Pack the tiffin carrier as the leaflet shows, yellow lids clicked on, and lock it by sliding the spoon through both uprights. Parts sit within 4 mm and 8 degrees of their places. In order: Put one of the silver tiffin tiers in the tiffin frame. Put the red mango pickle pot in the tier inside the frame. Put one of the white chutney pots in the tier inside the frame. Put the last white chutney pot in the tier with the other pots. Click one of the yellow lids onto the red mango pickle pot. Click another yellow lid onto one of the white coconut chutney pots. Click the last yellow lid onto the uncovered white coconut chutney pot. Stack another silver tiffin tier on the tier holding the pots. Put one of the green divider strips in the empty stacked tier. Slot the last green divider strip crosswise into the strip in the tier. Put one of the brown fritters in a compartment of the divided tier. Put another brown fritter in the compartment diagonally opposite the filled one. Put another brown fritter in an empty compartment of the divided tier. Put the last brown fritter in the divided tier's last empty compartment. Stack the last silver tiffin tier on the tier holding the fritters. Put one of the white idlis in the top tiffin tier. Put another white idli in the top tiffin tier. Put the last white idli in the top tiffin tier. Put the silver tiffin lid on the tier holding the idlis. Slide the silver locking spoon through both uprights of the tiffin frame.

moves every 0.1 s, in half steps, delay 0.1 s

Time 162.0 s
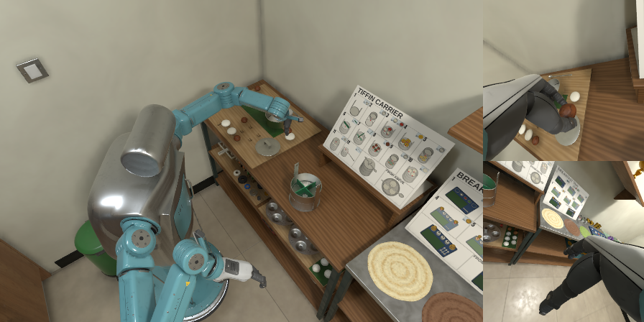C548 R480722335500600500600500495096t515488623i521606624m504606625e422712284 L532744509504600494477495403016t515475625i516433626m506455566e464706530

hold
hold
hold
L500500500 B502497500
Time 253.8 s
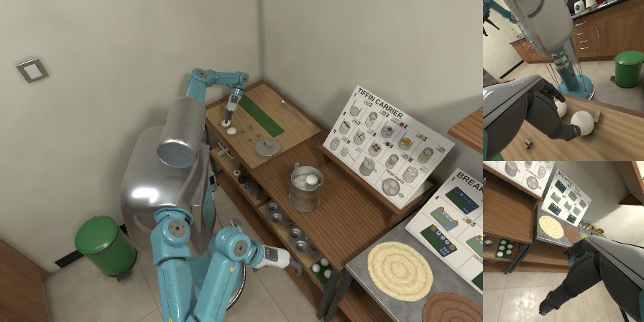C548 R506722343500600500600500497096t515488623i521606624m504606625e449713291 L456780578468595501511503599038t515490624i515418626m506456574e432706559

hold
hold
L494518502t500502500i500497500
L490534504501502501500
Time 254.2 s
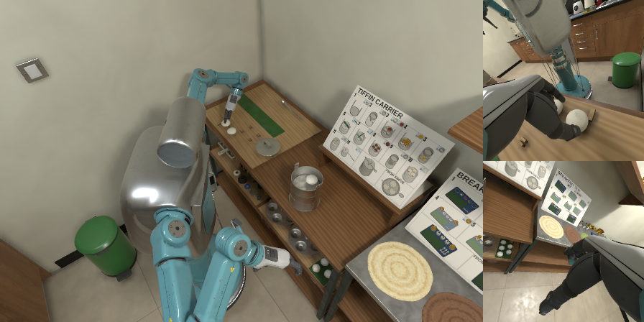C548 R506722343500600500600500497096t515488623i521606624m504606625e449713291 L454780580466594502511502599038t515490624i515418626m506456574e433706559

L491540502t500502500
L497536503i500499500
L497530503
L499522501
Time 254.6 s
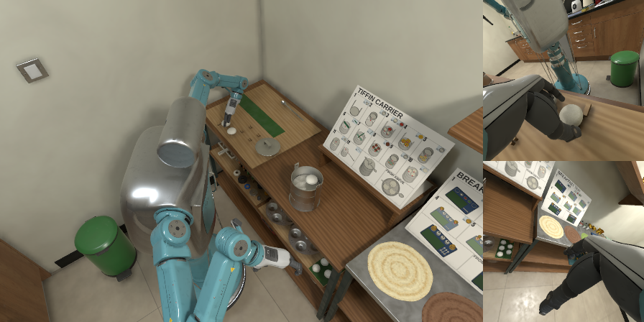C548 R506722343500600500600500497096t515488623i521606624m504606625e449713291 L453788581465594503512501599041t515492624i515415626m506456574e437708559

L500512500
hold
hold
hold
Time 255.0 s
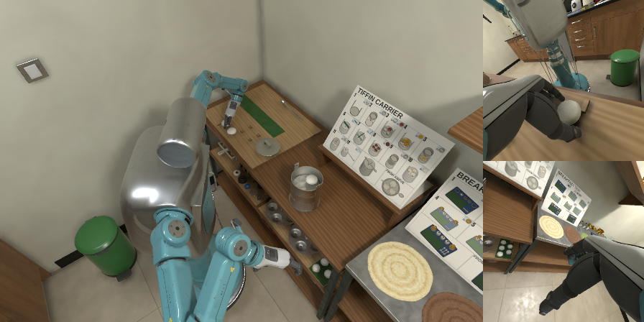C548 R506722343500600500600500497096t515488623i521606624m504606625e449713291 L453791581466594503512501599041t515492624i515415626m506456574e439709559

Lt500495500i500505500
Lt500489500i500511500
Lt500489500i500511500
Lt500490500i500511500
Lt500501500i500502500
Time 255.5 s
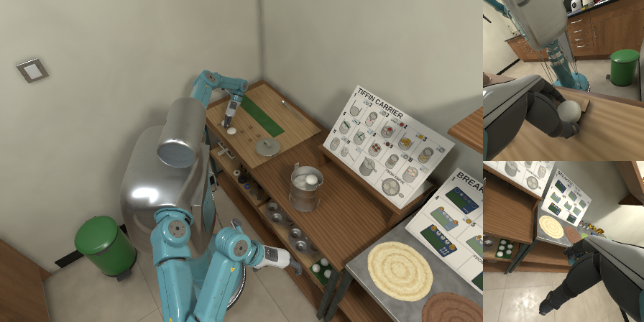C548 R506722343500600500600500497096t515488623i521606624m504606625e449713291 L453791581466594503512501599030t515484625i515423626m506456574e439709559

Lt501498499i501504499m500500498
L500496500m500500497
L500486500t500494499i500506499m500500497
L506468492m500500497
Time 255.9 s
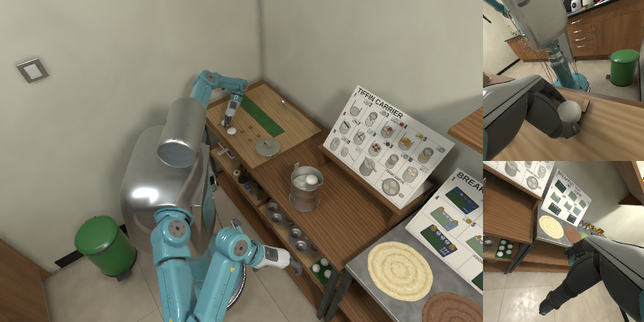C548 R506722343500600500600500497096t515488623i521606624m504606625e449713291 L453790581466594503512501599030t516485624i516424625m506456572e439709559

L514448480m500500497
L525436462500502500500m500500497e453488501
L537434443500504500500e457494500
L548438431499506501500e475498499
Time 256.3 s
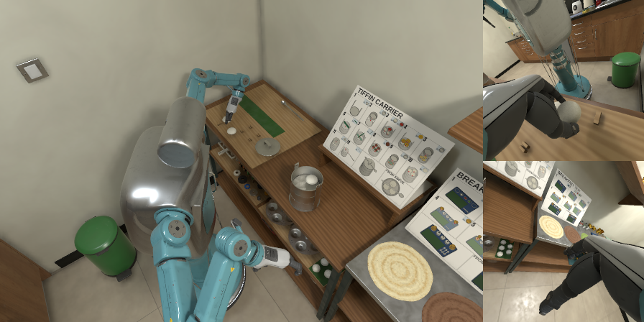C548 R506722343500600500600500497096t515488623i521606624m504606625e449713291 L457779575466594504513501599029t515485624i515425625m506456568e431706559

L551444425499506501500
L554450422499506501500
L557454420497506500500
L557458417497508500500
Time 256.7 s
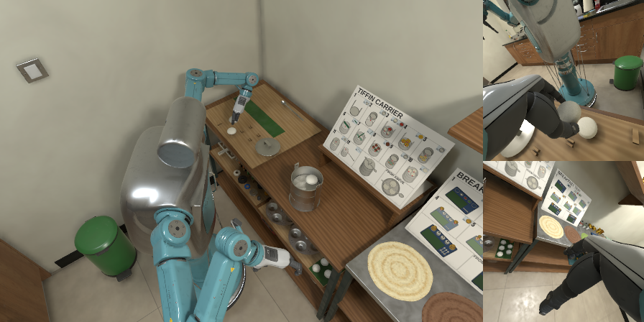C548 R506722343500600500600500497096t515488623i521606624m504606625e449713291 L468767559466594506518501598029t515485624i515425625m506456567e428705559

L556462415497508500500
L557464417497508500500
L559466416500508500500
L559470416500508500500
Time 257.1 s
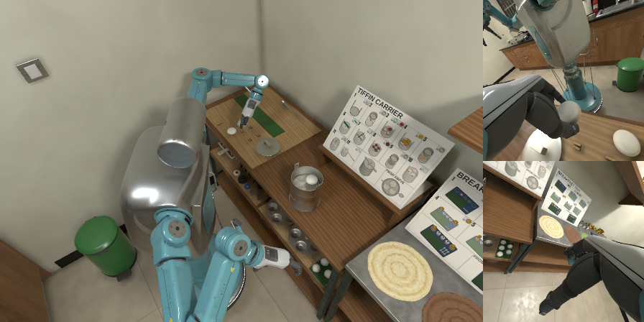C548 R506722343500600500600500497096t515488623i521606624m504606625e449713291 L480759541466594507525501597029t515485624i515425625m506456567e436705559

L557472414497508500500
L560474414497508500500
L560474414499508499500e578492482
L559476413500510500500e582488475
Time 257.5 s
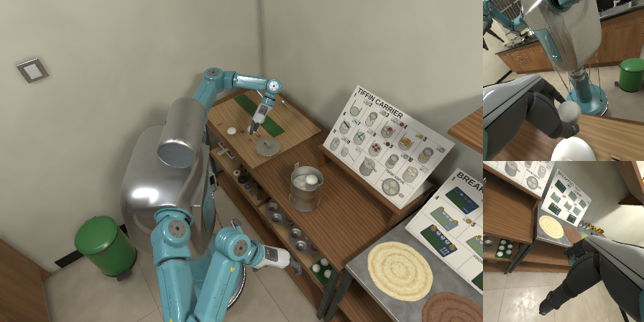C548 R506722343500600500600500497096t515488623i521606624m504606625e449713291 L493753523467594509531501595029t515485624i515425625m506456567e450705558

L559478413500510500500e584488468
L562480413499508499500e587490460
L562482413499508499500e585492454
L559484413499508499500e584492447
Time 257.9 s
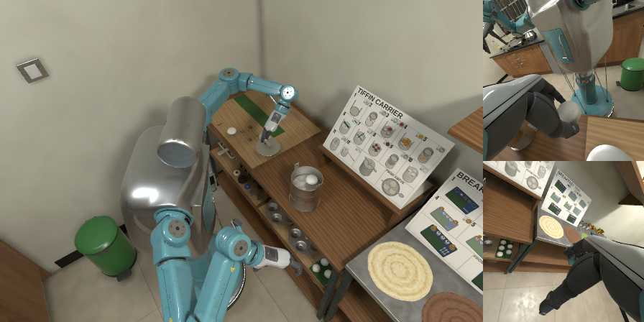C548 R506722343500600500600500497096t515488623i521606624m504606625e449713291 L506748504468594512537501593029t515485624i515425625m506456567e468703551

L560484411499508499500e579490441
L560484411499508499500
L560488411500508500500
L562490413500508500500
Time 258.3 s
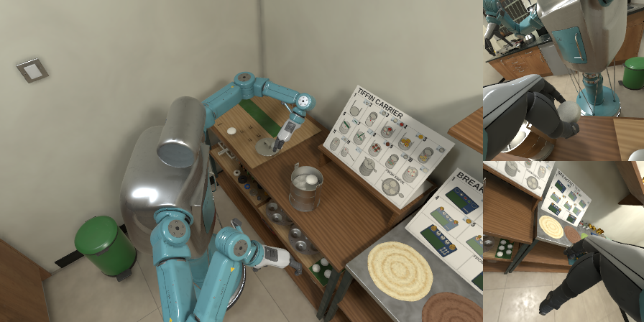C548 R506722343500600500600500497096t515488623i521606624m504606625e449713291 L519745485468594514543502590029t515485624i515425625m506456567e486701538

L560492411499506499500
L559494413499506499500e557492404
L557496417499506499500
L551498428500504497500
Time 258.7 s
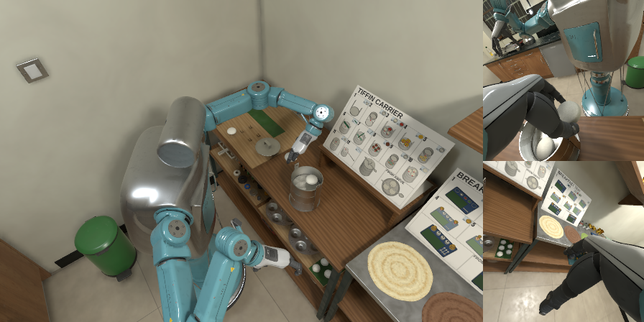C548 R506722343500600500600500497096t515488623i521606624m504606625e449713291 L532743466469594515548502588029t515485624i515425625m506456567e501700518

L539500447501504499500
L523500469
hold
L501502499
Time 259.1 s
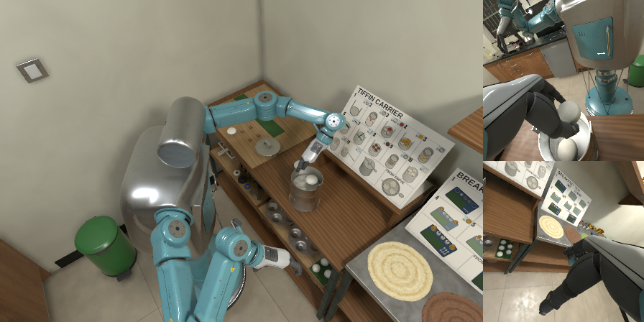C548 R506722343500600500600500497096t515488623i521606624m504606625e449713291 L539743456469594516550502587029t515485624i515425625m506456567e507700500

hold
L500500500
L500510500
L500530497
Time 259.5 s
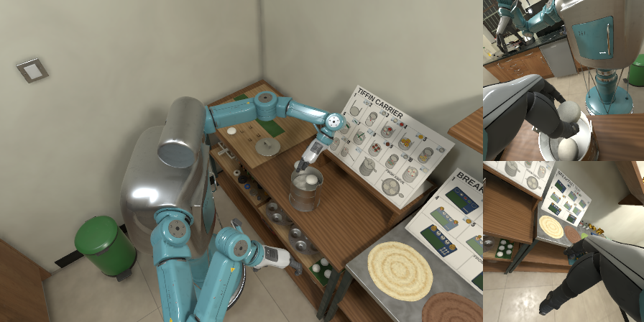C548 R506722343500600500600500497096t515488623i521606624m504606625e449713291 L539743456470594516550501587029t515485624i515425625m506456567e507700500

L499550496
L499564496
L499566496499500499500e500528497
L500558497e500522497
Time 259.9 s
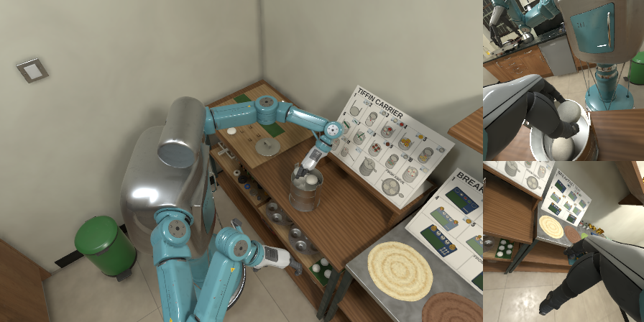C548 R506722343500600500600500497096t515488623i521606624m504606625e449713291 L539755455469594516550502587029t515485624i515425625m506456567e507705500

L500544500
L500532500
L500520500t499495500i501505500
L500518500
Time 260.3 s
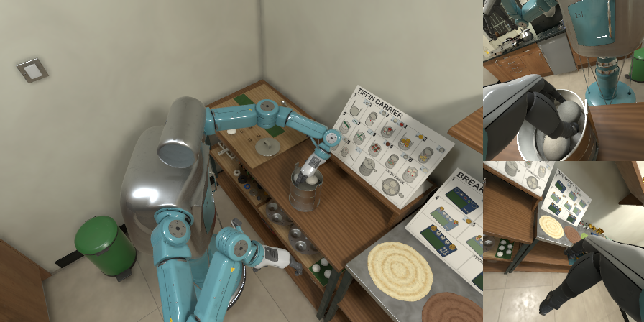C548 R506722343500600500600500497096t515488623i521606624m504606625e449713291 L539763455470594515550502587029t515485624i515425625m506456567e507710499

L500518500
L500518500
L500512500
L500506500
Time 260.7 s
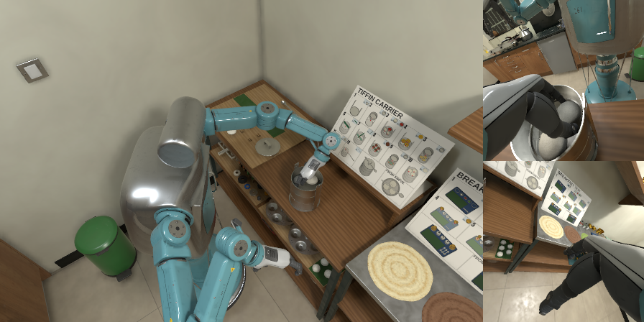C548 R506722343500600500600500497096t515488623i521606624m504606625e449713291 L539767455470594515550502587029t514485624i515425626m506456567e507712499

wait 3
Lt500497500i500503500
Lt499500500i500501500
Lt500501500i500499500
Lt500502500i500498500
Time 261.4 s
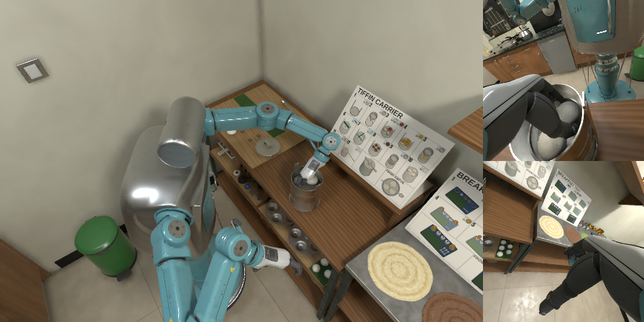C548 R506722343500600500600500497096t515488623i521606624m504606625e449713291 L539767455470594515550502587031t513486625i515424626m506456567e507712499

Lt500502500i500498500
Lt500503500i500497500
Lt501504500i500494500m500500503
Lt501502500m500500505
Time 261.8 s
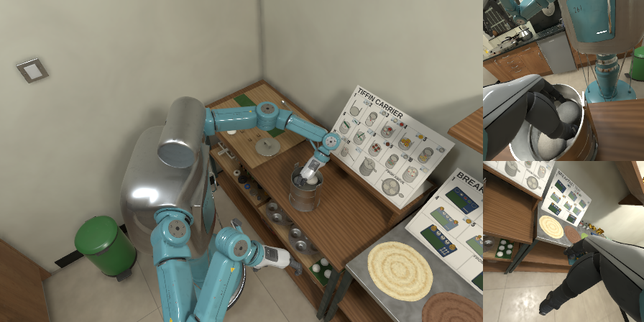C548 R506722343500600500600500497096t515488623i521606624m504606625e449713291 L539767455470594515550502587035t513489625i515421626m506456568e507712499

Lm500500505
Lt501499500
L500494500m500500502
L500482500
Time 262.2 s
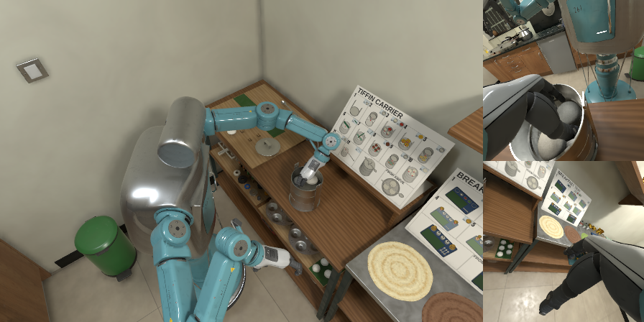C548 R506722343500600500600500497096t515488623i521606624m504606625e449713291 L539767455470594515550502587038t515490625i515417626m506456573e507712499

L500460500
L500436500
L495418507e498454518
L486412520501498501500e489450536
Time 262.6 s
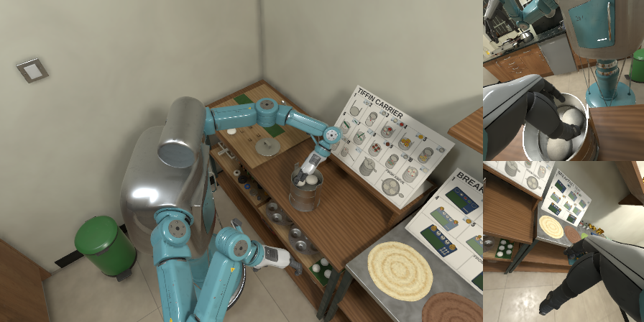C548 R506722343500600500600500497096t515488623i521606624m504606625e449713291 L539757455470594515550502587038t515489625i515417626m506456574e507709500

L469428546501490501500e477462574
L452464572499482501500e456482614
L441494590499476501500e434496631
L436512594499472501500e422506626
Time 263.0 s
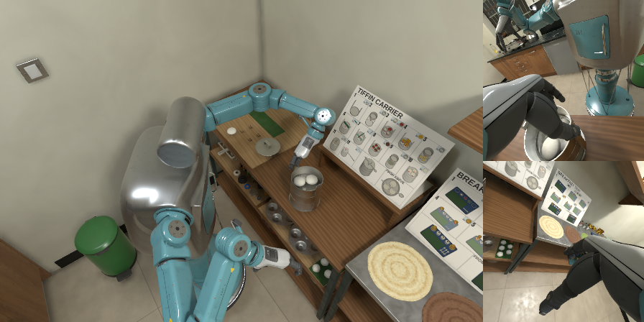C548 R506722343500600500600500497096t515488623i521606624m504606625e449713291 L531745466469594513542502591038t515489625i515417626m506456574e502701515

L435518593500468500500e412508615
L435526593501466501500e400512605
L438526593500464503500e394512591
L438526593499464501500
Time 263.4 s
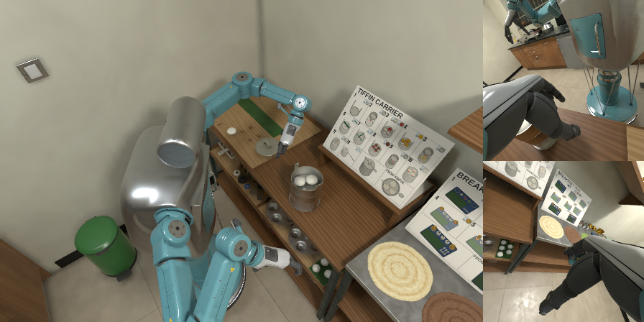C548 R506722343500600500600500497096t515488623i521606624m504606625e448713291 L517749486467594505519501598038t515489625i515417626m506456574e483702540

L439528591500464500500
L440530589500462500500
L441532587500462500500
L441532587500462500500
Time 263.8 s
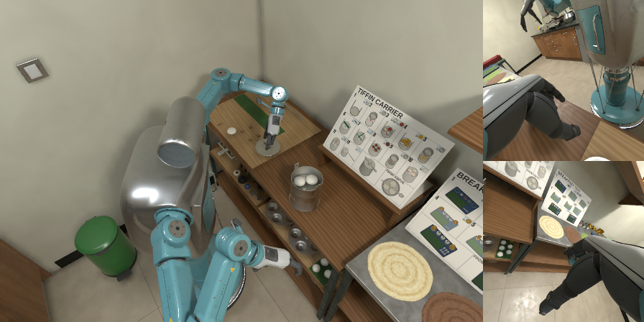C548 R506722343500600500600500497096t515488623i521606624m504606625e449713291 L504755505467594495491502600038t515489625i515417626m506456574e458705555

L443532586501462501500
L441532584501462501500
L440532586500462500500
L440532589500462500500e404504494
